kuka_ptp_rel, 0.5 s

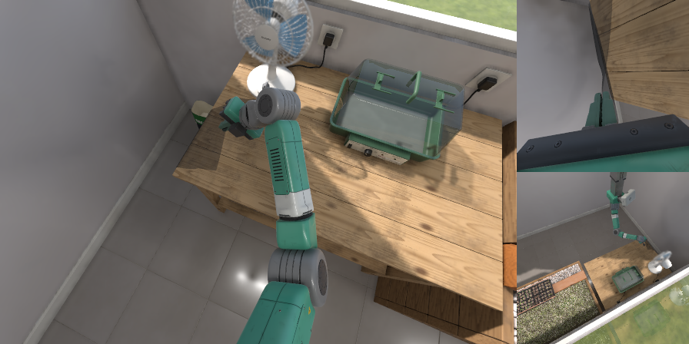R joints 22 41 -49 85 68 -85 38, 541 243 194, 1 68 -73, -1 -73 -68, 2. Torso joints 238. Base. Camera 252 21 726, 34 13 -93, 37 -93 0

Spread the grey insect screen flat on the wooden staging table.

PTP_REL {A1 9.72, A2 -4.62, A3 0.04, A4 -3.00, A5 1.41, A6 -2.64, A7 -12.60}
GRIP(5.3)
